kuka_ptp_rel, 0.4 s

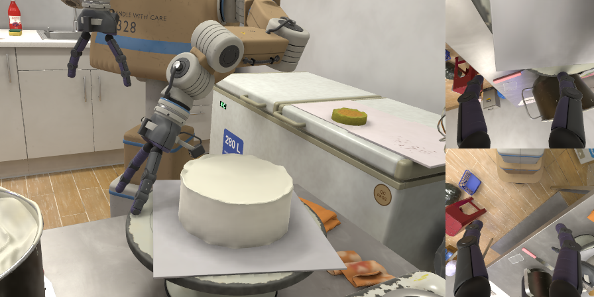R joints 124 -12 -105 81 -73 35 94, 346 7 1074, 0 0 -100, 0 100 0, 126, tips 0 -74 146, 0 74 147. L joints 74 32 -70 68 -59 -18 -30, 601 229 938, 50 -26 -83, 73 64 24, 126, tips 0 76 146, 0 -74 147. Torso joints 537. Camera 1149 550 1281, -89 -26 -37, -30 95 7

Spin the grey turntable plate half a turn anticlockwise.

L: PTP_REL {A1 0.28, A2 -2.91, A3 -0.04, A4 -4.46, A5 2.05, A6 -2.54, A7 2.18}
L: GRIP(117.4)
